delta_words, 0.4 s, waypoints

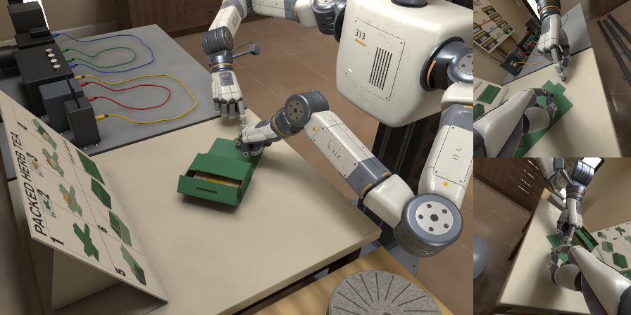R -5 653 967, 3 99 -12, 24 -12 -96, 0, tips 33 78 94, 29 110 121, 5 40 64, -10 37 59, -22 38 55. L 56 657 810, -5 100 3, 87 6 -50, 0, tips 33 -79 95, 29 -111 121, 6 -40 64, -10 -38 59, -22 -37 54. Base. Camera 1462, 0 63 78, 100 -1 0

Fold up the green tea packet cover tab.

R left 2 down 10 near 2 tipaway 1t500499500i500500500m500500500r500500500l500500500 L right 2 down 12 near 1 tipnear 2 tipright 3i500513504m500500501r500500501l500500500 B500500500
